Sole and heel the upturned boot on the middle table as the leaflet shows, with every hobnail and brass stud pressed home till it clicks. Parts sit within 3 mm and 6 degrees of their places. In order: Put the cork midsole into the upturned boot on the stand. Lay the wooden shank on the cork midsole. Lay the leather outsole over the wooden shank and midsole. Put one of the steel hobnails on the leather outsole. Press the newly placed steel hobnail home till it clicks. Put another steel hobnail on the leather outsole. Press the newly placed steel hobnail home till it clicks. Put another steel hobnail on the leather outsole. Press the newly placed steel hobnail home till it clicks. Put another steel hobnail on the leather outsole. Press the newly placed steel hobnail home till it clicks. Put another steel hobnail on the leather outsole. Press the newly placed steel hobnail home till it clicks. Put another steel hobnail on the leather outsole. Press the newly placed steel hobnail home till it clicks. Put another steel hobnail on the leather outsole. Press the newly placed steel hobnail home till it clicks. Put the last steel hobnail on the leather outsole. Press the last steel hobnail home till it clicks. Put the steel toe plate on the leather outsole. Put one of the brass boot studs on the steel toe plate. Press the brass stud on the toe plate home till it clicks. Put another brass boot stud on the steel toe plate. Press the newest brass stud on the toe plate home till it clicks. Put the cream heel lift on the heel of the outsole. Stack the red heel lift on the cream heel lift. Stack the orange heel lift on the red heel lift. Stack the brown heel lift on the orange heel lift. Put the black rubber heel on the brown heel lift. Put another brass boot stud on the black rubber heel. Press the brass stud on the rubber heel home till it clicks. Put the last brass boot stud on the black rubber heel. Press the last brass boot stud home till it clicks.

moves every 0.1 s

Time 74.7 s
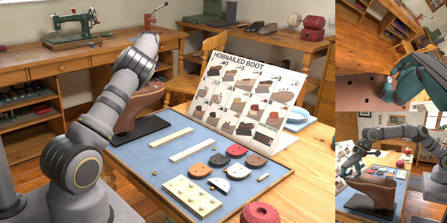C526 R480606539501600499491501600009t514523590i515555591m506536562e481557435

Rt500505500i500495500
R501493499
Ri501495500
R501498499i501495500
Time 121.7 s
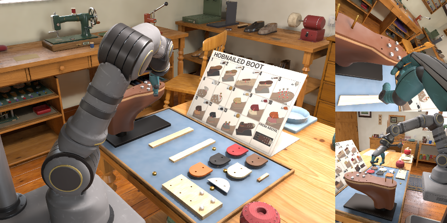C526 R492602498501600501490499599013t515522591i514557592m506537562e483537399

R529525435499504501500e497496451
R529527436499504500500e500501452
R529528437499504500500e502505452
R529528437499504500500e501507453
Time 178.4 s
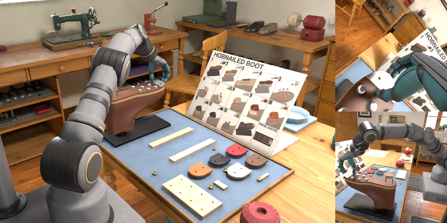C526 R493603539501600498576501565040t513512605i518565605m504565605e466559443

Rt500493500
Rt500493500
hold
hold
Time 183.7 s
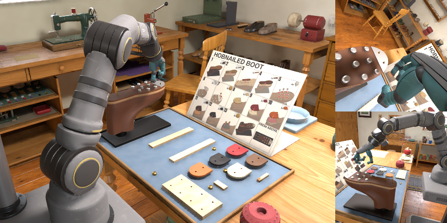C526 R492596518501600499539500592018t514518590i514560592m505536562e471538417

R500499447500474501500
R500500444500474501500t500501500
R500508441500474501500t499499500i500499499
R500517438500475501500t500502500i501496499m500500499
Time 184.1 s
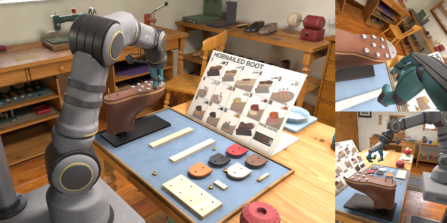C526 R492596502501600500513500599016t514519590i514558592m505536562e467532403

R500530439500478501500t500501500i500499500m500501500
R499539441500480501500t500503499i500497499
R499547443500483501500t500502500i499502500m500500501
R499550445500485501500t500501500i500502500
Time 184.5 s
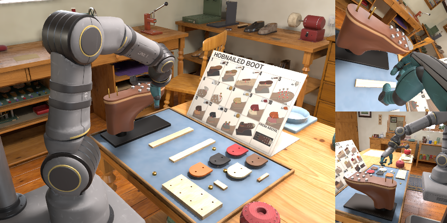C526 R492607483500600500491500600013t514521590i514556591m505537562e458530397

R499551445500488500500
R499551446500490500500
R499551446500492500500
R499552447500494500500
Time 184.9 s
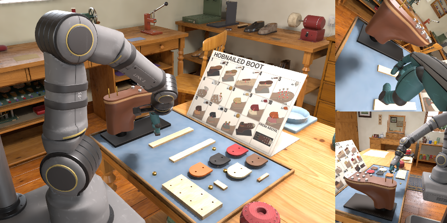C526 R492622467500600500479500598013t514521590i514558591m505536563e457529396

R499551451500495500500
R499550457499496500500e537506487
R499544469499497500500e544509484
R499537481
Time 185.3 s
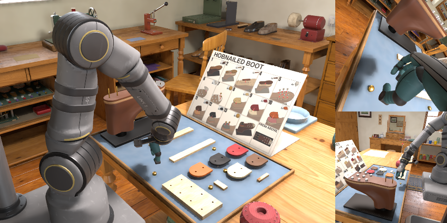C526 R491638453500600500475500597013t514521590i514558591m505536563e466531393

R499524491
hold
R500505499
hold
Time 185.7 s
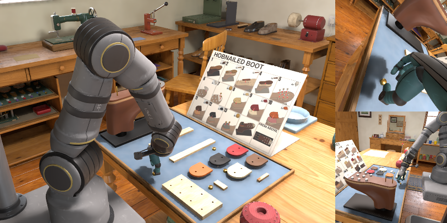C526 R491644451500600500474500597013t514521590i514558591m505536563e474533390

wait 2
R501500500
R501501500
R502506501
R502512502
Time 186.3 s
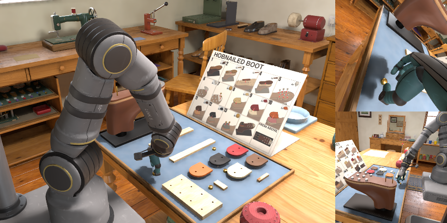C526 R491645451500600500474500597013t514521590i514558591m505536563e475533390

R502516502
R501516501
R501511500
hold
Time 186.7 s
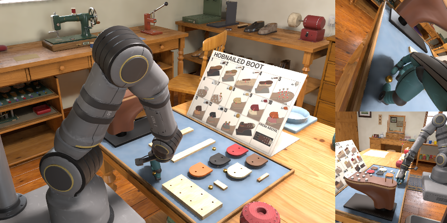C526 R492649452500600500474500597013t514521590i514558591m505536563e482537389

hold
Rt500502500i500498501
Rt500505500i500496501
hold
Ri500496501
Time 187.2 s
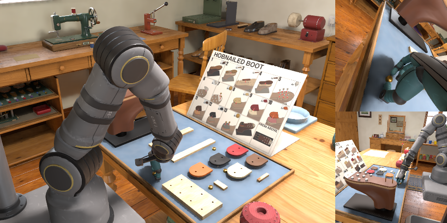C526 R492649452500600500474500597009t514525590i515555591m505536563e483537389

Ri501496501
Ri500496501
Rt500501500i500496500
Rt500502500i500496500
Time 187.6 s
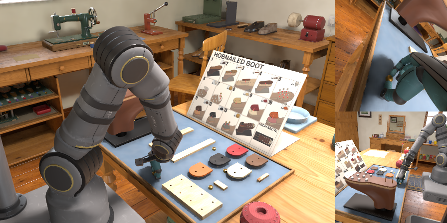C526 R492649452500600500474500597005t514526590i515551591m505536562e483537389

Rt501503500i501496501
Rt501498500i500501500
Rt501501499i500499499m500500499
R500502500t500502499i500498499m500500497
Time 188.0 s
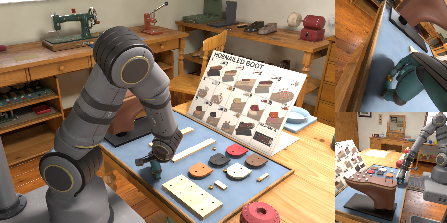C526 R492649452500600500474500597004t515527590i515550590m505536562e483537389

R500501500
Rt500503499i500497500m500500497
Rm500500497
hold
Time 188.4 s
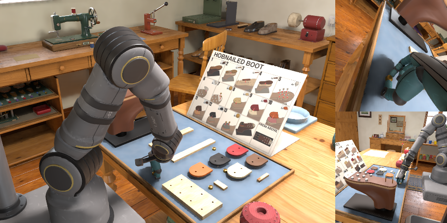C526 R492649452500600500474500597003t514527590i515549591m505537558e483537389

Rm500500497
hold
hold
R500497499t500503499i500497499m500501498
R500493499
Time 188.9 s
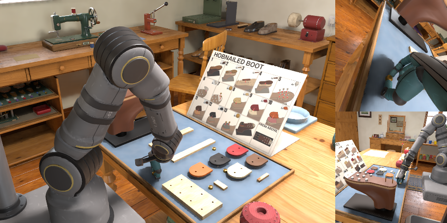C526 R492649452500600500474500597003t514528590i515549591m505537555e483537389

R500483500
R501474502t500502500i500498500
R501466512500501500500m500500501
R500460524500502500500m500499502
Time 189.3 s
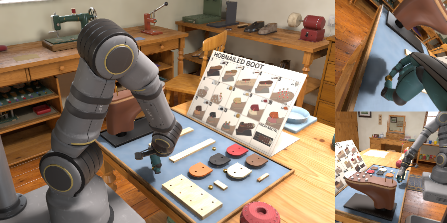C526 R492643452500600500474500597003t514527590i515549592m505538554e474533391

R499456539500503500500
R499454550500504500500m500500502
R499453556500505501500
R500453559500505501500t501503499i501497498
